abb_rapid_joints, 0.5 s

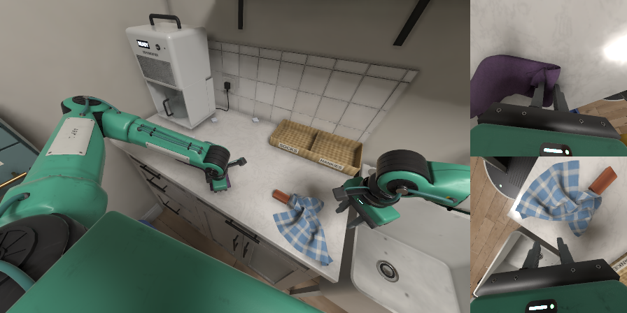R joints 102 51 -106 131 -89 79 -49, 428 -195 122, 1 1 -100, 79 61 1, 35. L joints 88 52 -111 130 63 -79 28, 449 230 17, 18 12 -98, -81 -54 -22, 19. Torso joints 699. Base. Head 22 46. Camera 128 30 576, 64 26 -72, 37 -93 0
T_ROB_R: MoveAbsJ [102.5,50.9,-106.5,130.8,-88.9,79.4,-48.8], vmax, fine, tool0;
T_ROB_R: g_MoveTo 34.9;
T_ROB_L: MoveAbsJ [88.4,51.6,-111.0,130.1,62.5,-79.3,27.7], vmax, fine, tool0;
T_ROB_L: g_MoveTo 18.7;
Set_torso [699.3];
Set_base [0.0,0.0,0.0];
Set_head [22.0,46.0];

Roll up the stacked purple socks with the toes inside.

T_ROB_R: MoveAbsJ [102.6,50.9,-106.4,130.7,-88.7,79.5,-48.9], vmax, fine, tool0;
T_ROB_L: MoveAbsJ [87.8,51.8,-111.0,130.3,61.9,-78.9,28.0], vmax, fine, tool0;
T_ROB_L: g_MoveTo 5.7;
Set_base [0.0,-0.1,0.0];
Set_head [21.9,46.0];
